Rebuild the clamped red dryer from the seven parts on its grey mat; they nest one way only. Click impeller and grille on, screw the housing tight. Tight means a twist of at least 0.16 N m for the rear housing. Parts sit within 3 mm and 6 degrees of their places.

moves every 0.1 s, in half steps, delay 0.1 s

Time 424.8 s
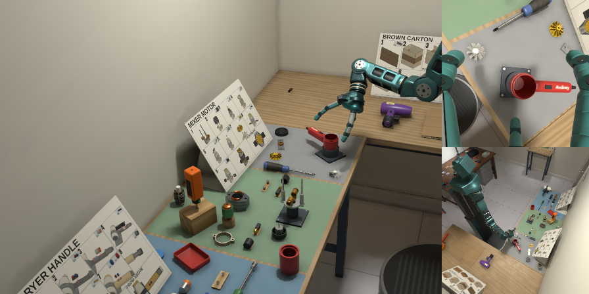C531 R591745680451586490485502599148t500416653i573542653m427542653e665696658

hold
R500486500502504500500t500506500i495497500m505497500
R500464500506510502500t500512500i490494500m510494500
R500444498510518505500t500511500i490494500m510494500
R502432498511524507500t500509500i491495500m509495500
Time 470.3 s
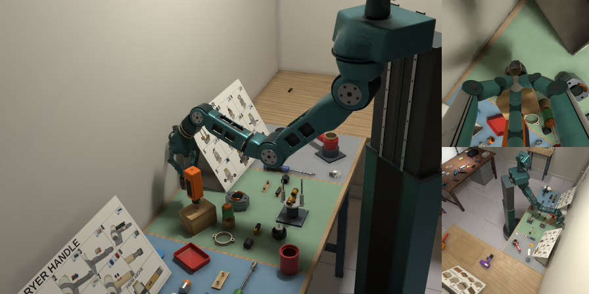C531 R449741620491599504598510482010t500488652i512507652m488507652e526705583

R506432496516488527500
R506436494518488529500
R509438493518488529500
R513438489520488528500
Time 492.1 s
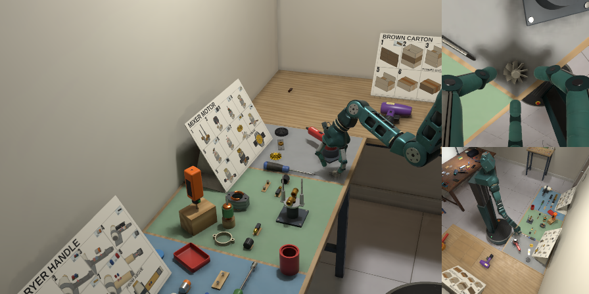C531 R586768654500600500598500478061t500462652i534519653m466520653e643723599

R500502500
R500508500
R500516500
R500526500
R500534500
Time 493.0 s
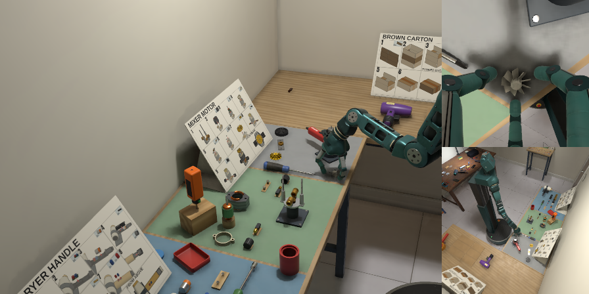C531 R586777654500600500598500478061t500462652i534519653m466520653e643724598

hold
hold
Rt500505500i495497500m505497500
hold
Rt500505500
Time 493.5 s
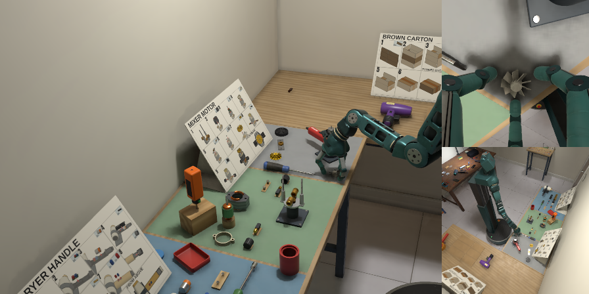C531 R586777654500600500598500478060t500463652i533519653m466519653e643724598

Rt500505500i495497500m505497500
Rt500505500i495497500
Rt500505500m504497500
Rt500505500i495497500m505497500
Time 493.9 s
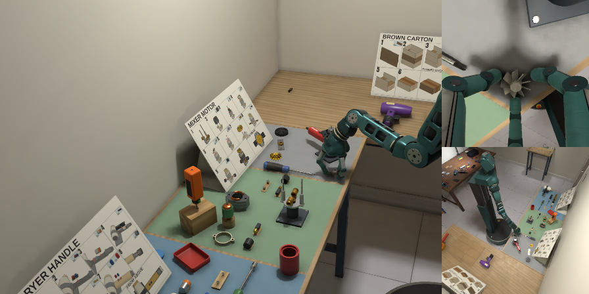C531 R586777654500600500598500478047t500470652i529517653m472516653e643724598

Rt500505500i495497500
Rt500499500m501500500
Rt500504498i494496497m506496497
Rt500509496i488493495m513493495
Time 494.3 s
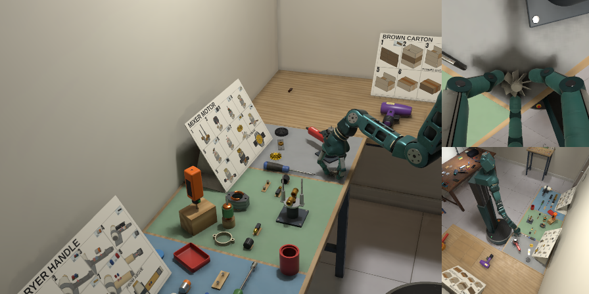C531 R586777654500600500598500478042t500472653i526515653m474515653e643724598

Rt500514494i483490492m517490492
hold
Rt500513495
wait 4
R500494500
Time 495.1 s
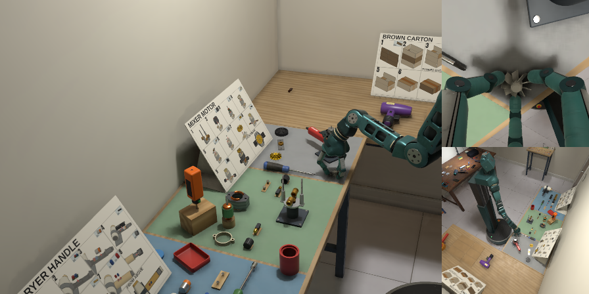C531 R586777654500600500598500478039t500474652i525515652m475514652e643724598

R500480500
R500466500
R500460500
R500460500
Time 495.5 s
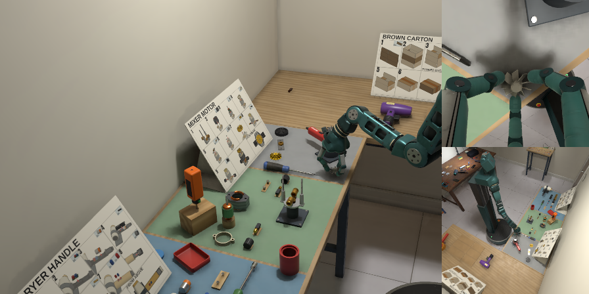C531 R586772654500600500598500478039t500474652i525514652m475514652e643724598

R500466500
R500478500
R500492500500500500500
hold
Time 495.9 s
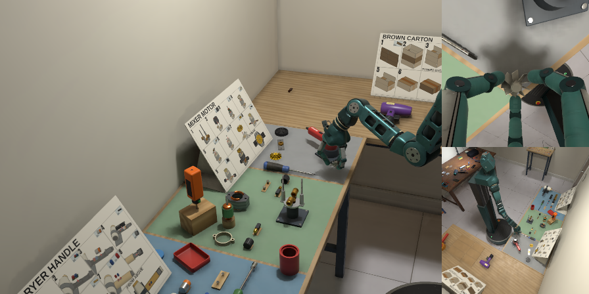C531 R586766654500600500598500478039t500474652i525514652m475514652e643723599

hold
R496478506504500504500
R489454511509500509500
R484434519515502515500
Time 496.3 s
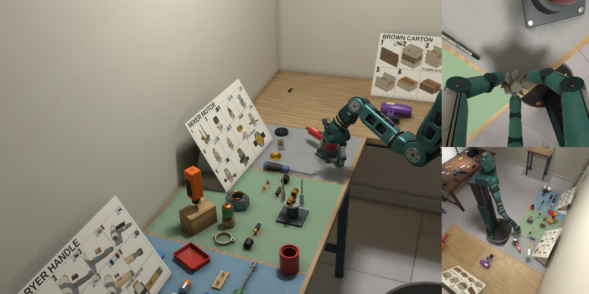C531 R585763655498600502598503478039t500474652i525514652m475514652e643723599

R482422523521502520500
R480414528524502522500
R479414534524502522500
R476416548515502513500
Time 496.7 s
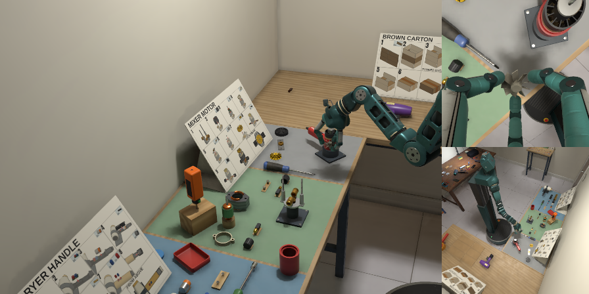C531 R581746661483597518596521479039t500474652i525514652m475514652e643723599

R477424564502504500500
R494454580487504487500
R515486587478504478500
R534512579476502478500
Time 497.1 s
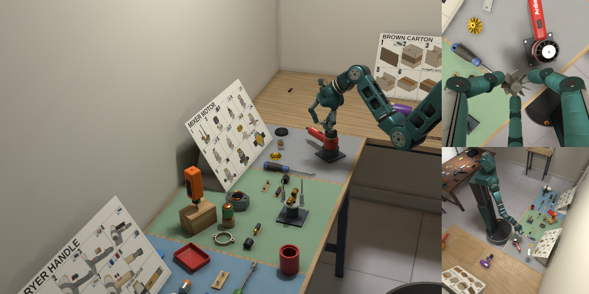C531 R578733675486598516596517476039t500474652i525514652m475514652e635716612

R541526563477502480500
R539530543483502487500
R528526528491500493500i485491494m515490494
R515516513496500498500i485490494m515490494
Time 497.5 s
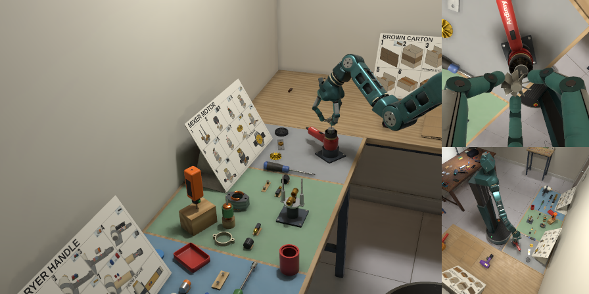C531 R587738688499600501596501473039t500474652i525514652m475514652e632706627

R504506504m515490494
Rm515490493
Rm515489493
Rm515489493
R500502498m515489493
R500508498i485490493m515489493
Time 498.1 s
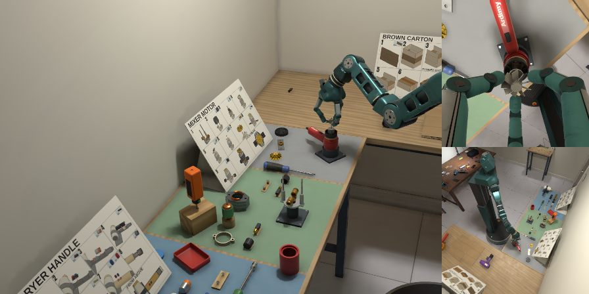C531 R588740689500600500596500473039t500474652i525515652m475514652e633705629

R500514500500500498500i485490493m515489493
R500516500i485490493m515489493
R500518500m515489493
R500520498i485490494m515489493
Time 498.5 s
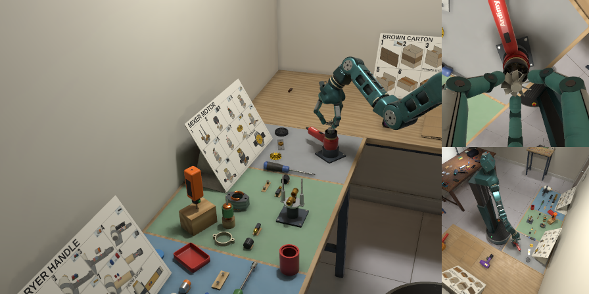C531 R588742689500600500596500473039t500474652i525514652m475514652e633706628

R500518500i485490494m515489493
R500516500i485490494m515489493
Ri485490493m515489493
Ri485490493m515489493
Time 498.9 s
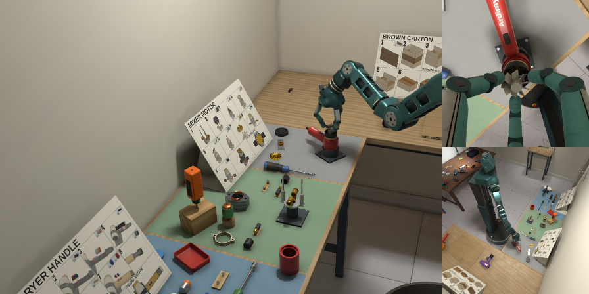C531 R588746689500600500596500473039t500474652i525514652m475514652e633707627

R500502500i485490493m515489493
R500498500500500500500i485490494m515489494
R500496500i485490494m515489494
R500494500m515489493
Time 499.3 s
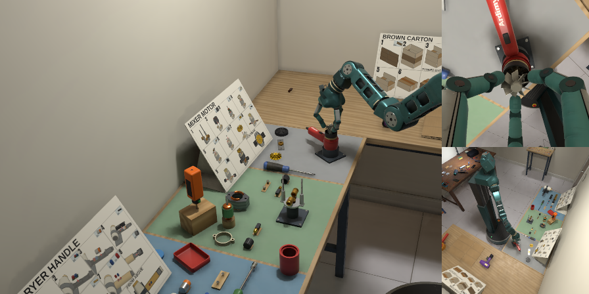C531 R588746689500600500596500473039t500474652i525514652m475514652e633707627

R500494500i485490494m515489493
Ri485490494m515489493
Ri485490494m515489493
Ri485490493m515489493
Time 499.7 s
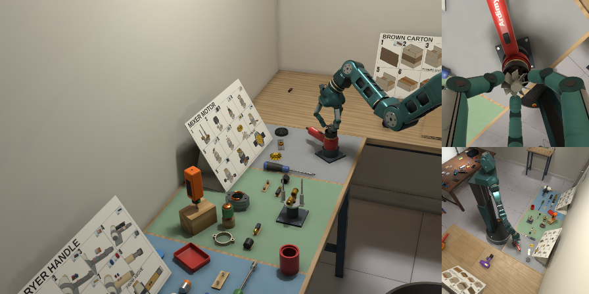C531 R588745689500600500596500473039t500474652i525515652m475514652e633707627

Rt500509497i488492495m512491495
R500500500t500503499i496497499m504497499
R500502500t500499500i501500500m499500500
Rt500499500i501501500m499501500
R500496500t500498500i501501500m499501500
R500480500t500498500i502501500m498501500
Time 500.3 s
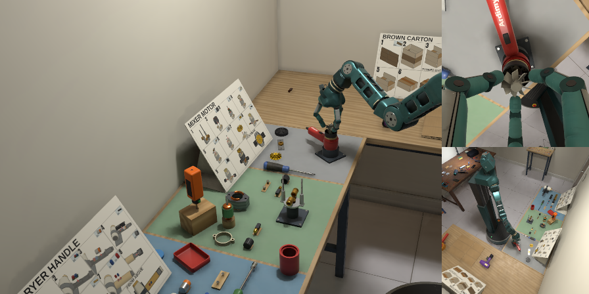C531 R588745689500600500596500473043t500472652i527515653m474515653e633707627

R498460496502498502500t500494500i505503500m495503500
R495440484506496504500t500488500i509505500m491505500
R489432465511494507500t500485500i511507500m489507500
R479440438515490511500
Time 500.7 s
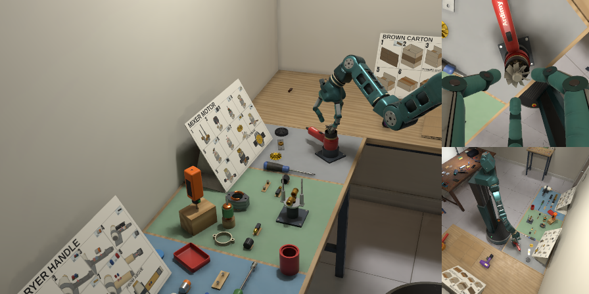C531 R587735687498600504597503475059t500463652i533519653m467519653e633707626

R469458413519488516500
R464478399521486518500
R462492395523486520500
R462500395520484524500
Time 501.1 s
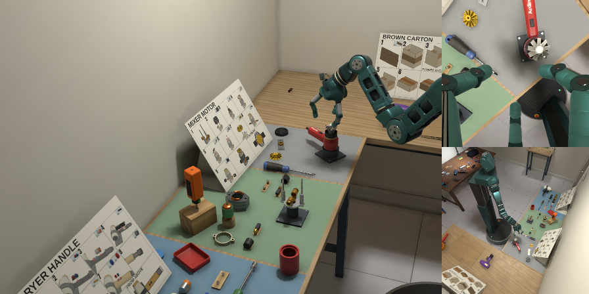C531 R580727668485597518597518486074t500455652i539523653m461522653e636717610

R464502395520482526500
R464502397518482525500
R464502397516480525500
R464504397512478527500
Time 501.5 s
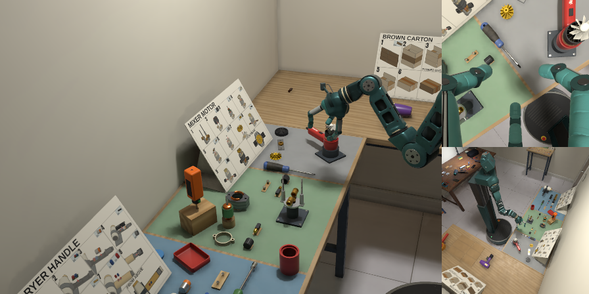C531 R572727648467590528594535500074t500455652i540523653m461523653e642724595

R464504397508478525500
R464502399504478522500
R462502401503478518500
R462502401499478512500
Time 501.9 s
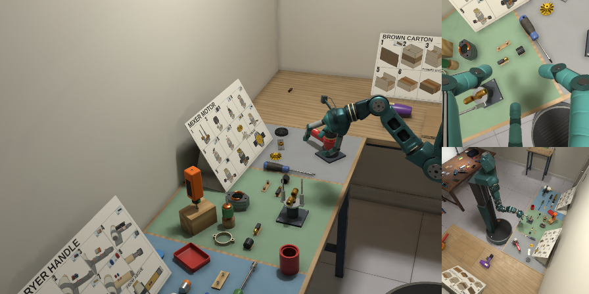C531 R563727623445579527583552520074t500455652i540523653m461523653e656728580

R462500399496476506500
R460500399492476499500
R460500401491476493500
R460500401491478487500
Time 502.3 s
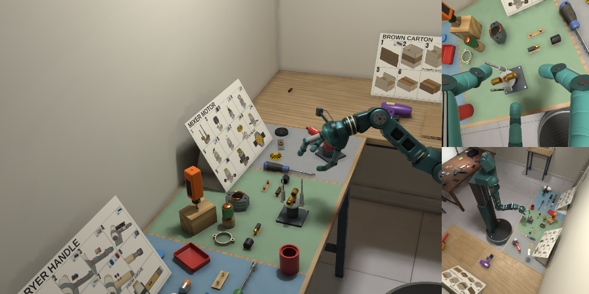C531 R556727603439578516578555531074t500455652i540523653m461523653e656728579

R458500398491478481500
R458500398492478475500
R458500398494480471500
R458508400496480470500
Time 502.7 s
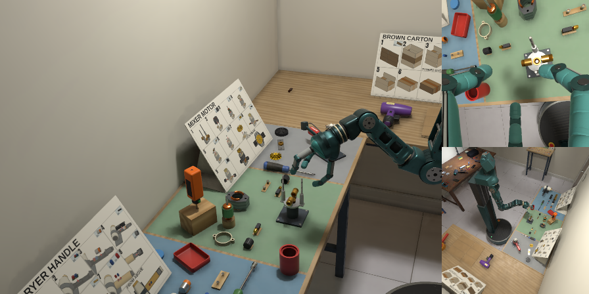C531 R547727581449586502579546540074t500455652i540523653m461523653e643726580

R460518403499480468500
R461532407501482468500
R463544409503484468500
R465556413505486468500
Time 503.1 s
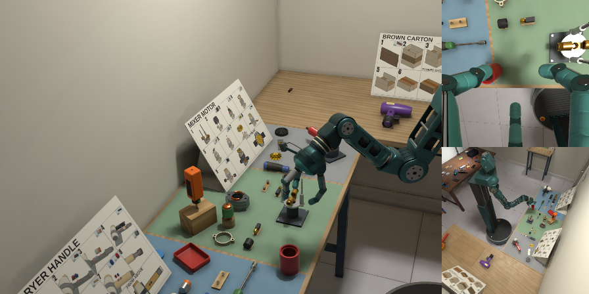C531 R539732559471596496581527552074t500455652i540523653m461523653e624720575

R466564421504486472500
R469568429504488476500
R475566440503490482500
R481554456503494488500
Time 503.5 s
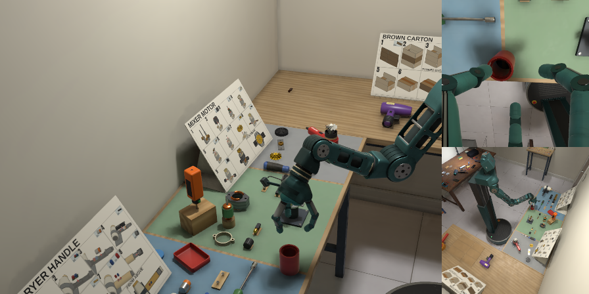C531 R532747540495600499579504561074t500455652i540523653m461523653e609710565

R488538471502496494500
R493520485500498498500
hold
R500502502
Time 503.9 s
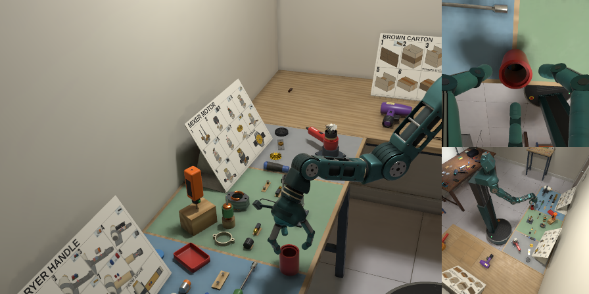C531 R530754534501600501577499563074t500455652i540523653m461523653e606707562

hold
hold
hold
R500508500
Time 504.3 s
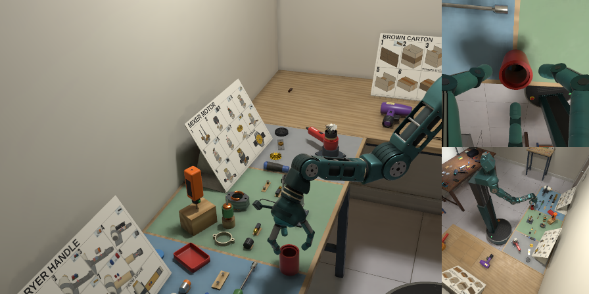C531 R530754534500600500578500563074t500455652i540523653m461523653e606708563

R500518500
R500530500
R500540500
R500552500
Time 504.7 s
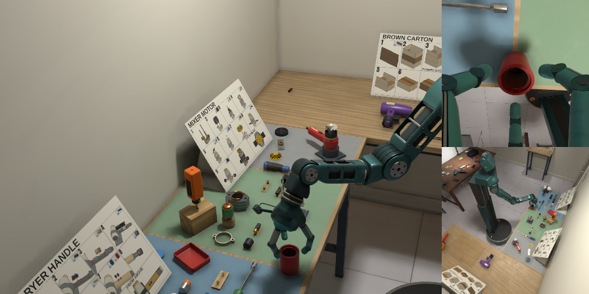C531 R530759534500600500578500563074t500455652i540523653m461523653e606708563

R500558500
R500550500
R500538500
R500520500
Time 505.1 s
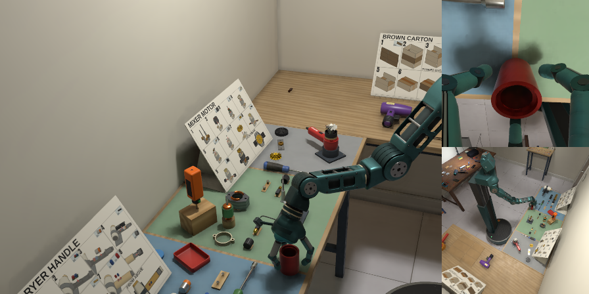C531 R530770534501600500578499563074t500455652i540523653m461523653e607708563

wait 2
Rt500502501i497499500m503499500
Rt500504501i496497500m504497500
Rt500505500
Rt500506500i495497500m505497500
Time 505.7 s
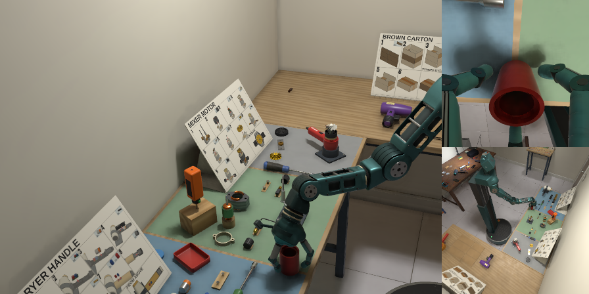C531 R530772534500600500578500563069t500457653i537521653m463521653e607708563

Rt500506500i495497500m505497500
Rt500505500m505497500
Rt500506500i495497500m505497500
Rt500506500i499500500m501500500
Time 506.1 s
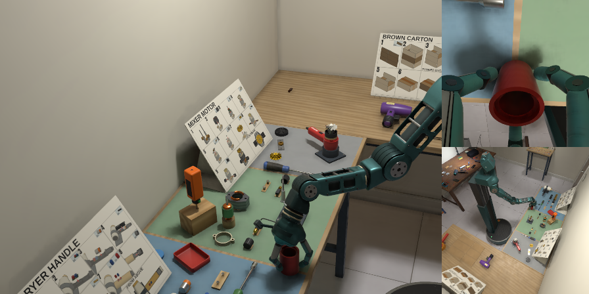C531 R530772534500600500578500563058t500464653i533519653m468519653e607708563

Rt500501499i499499499m502499499
Rt500505498i492495497m509495497
R500498500t500510496i485491495m516491495
R500486500t500514496i482490494m519489494
R500472500i482490494
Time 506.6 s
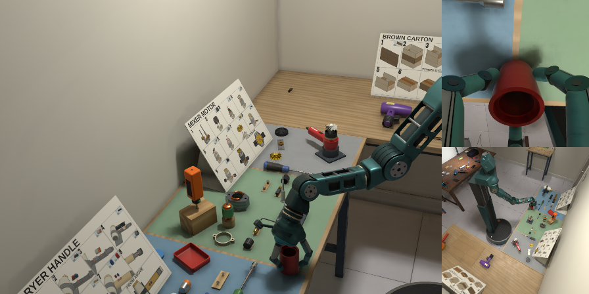C531 R530772534500600500578500563053t500466652i531518652m470518652e607708563

R500462500
R500458500m518490493
R500462502
R500472502m518490493
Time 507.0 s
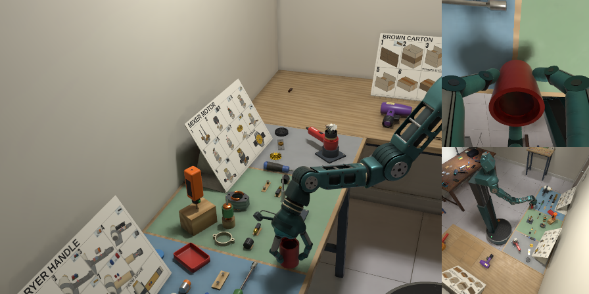C531 R530764534500600500578500563053t500467652i531518652m470517653e607708563

R500484500
hold
hold
hold
R505482514500500504500
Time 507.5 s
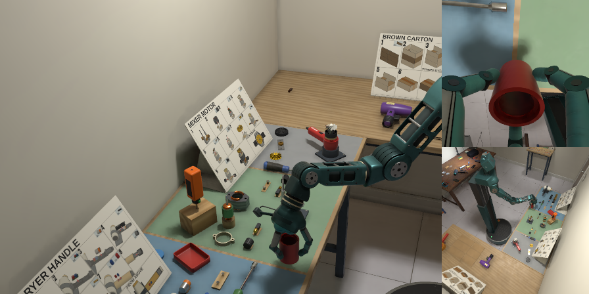C531 R530761534500600500578500563053t500467652i531518652m470517652e607708563

R512462529497502508500
R520446546495504514500
R526434556495506518500
R529428566496506524500
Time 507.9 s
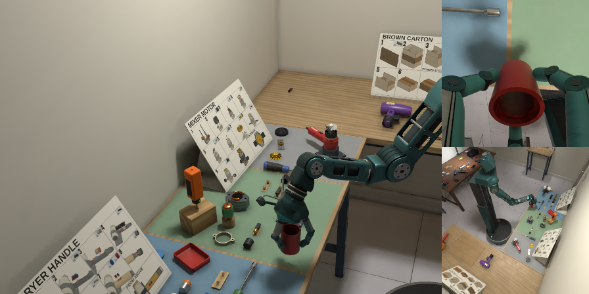C531 R532754540494600498578506562053t500467652i531518652m470517652e612713566

R530428573496508528500
R532432577496510528500
R532434579498510530500
R534440583499510532500
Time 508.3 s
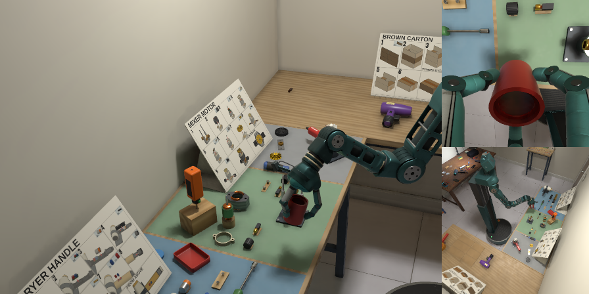C531 R538738555474596495579524557053t500467652i531518652m470517652e623720574

R535446585501510532500
R537452587504512530500
R537460591506512527500
R537470595508514525500
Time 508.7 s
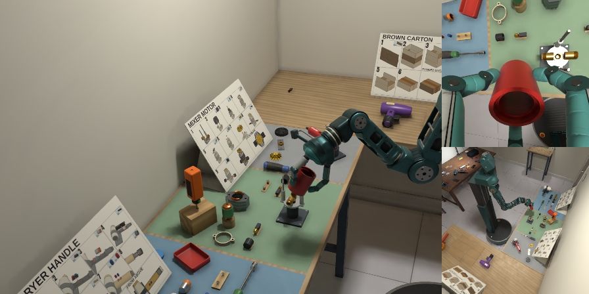C531 R545725574451587498575543551053t500467652i531518652m470517652e637725579

R539480595510516521500
R538488597511516513500
R538496597511516507500i482491494m518491493
R536500597512516501500i482491494m518491493
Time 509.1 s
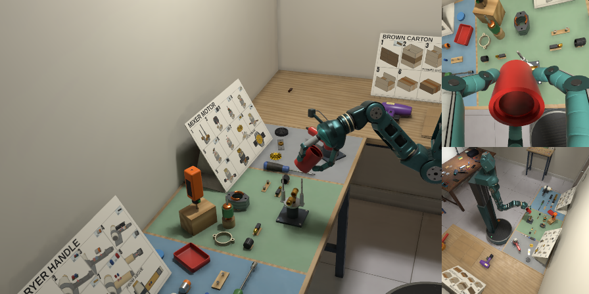C531 R553720595439578510573551546053t500467652i531518652m470517652e648727581

R536500597510516497500i482491494m518491493
R536500599509516493500i482491494m518491493
R536500599507516487500i482491494m518491493
R536498599504516480500i482491494m518491493
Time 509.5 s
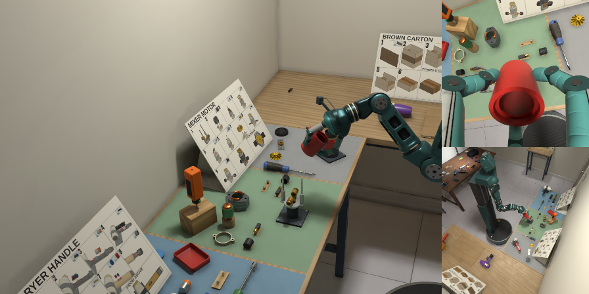C531 R561720617441578522578547541053t500467652i531518652m470517652e650727583

R534498601498516476500i482491494m518491493
R534500601494516471500i482491494m518491493
R536498601490514471500i482491494m518491493
R536498601488512471500i482491494m518491493
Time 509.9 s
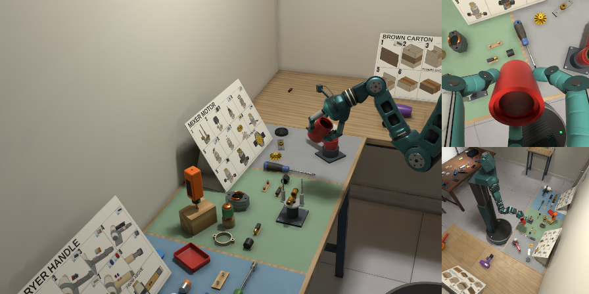C531 R569720639458587528589533531053t500467652i531518652m470517652e641724596

R536498601484512471500i482491494m518492493
R534498599482512473500i482491494m518492493
R534500601482510475500i482491494m518492493
R534512599480508476500i482491494m518492493
